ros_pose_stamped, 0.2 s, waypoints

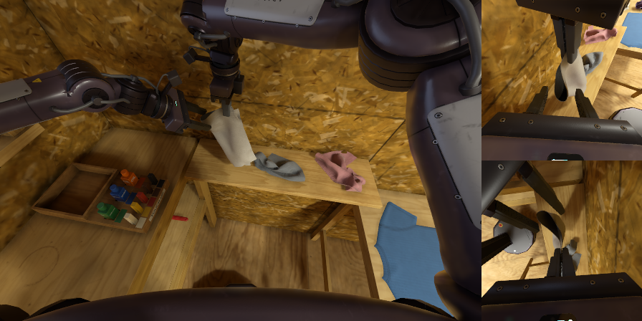R 589 42 1290, 10 2 -99, 97 -22 9, 2. L 582 112 1264, 40 -65 -64, -92 -30 -27, 50. Base. Head 0 52. Camera 134 3 1635, 62 0 -79, 0 -100 0
right_pose: {position: {x: 0.5892, y: 0.0423, z: 1.2895}, orientation: {x: 0.781, y: 0.622, z: 0.047, w: 0.022}}
right_gripper: {position: 0.0022}
left_pose: {position: {x: 0.5821, y: 0.1125, z: 1.2641}, orientation: {x: 0.699, y: -0.577, z: 0.399, w: 0.138}}
left_gripper: {position: 0.0497}
base: {forward: 0.0000, left: 0.0000, turn_left: 0.000}
head: {pan: 0.000, tilt: 0.900}

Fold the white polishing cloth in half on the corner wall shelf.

right_pose: {position: {x: 0.5889, y: 0.0423, z: 1.2897}, orientation: {x: 0.781, y: 0.622, z: 0.047, w: 0.022}}
right_gripper: {position: 0.0004}
left_pose: {position: {x: 0.5831, y: 0.1101, z: 1.2627}, orientation: {x: 0.699, y: -0.577, z: 0.400, w: 0.138}}
base: {forward: 0.0001, left: 0.0000, turn_left: 0.000}
head: {pan: -0.001, tilt: 0.900}
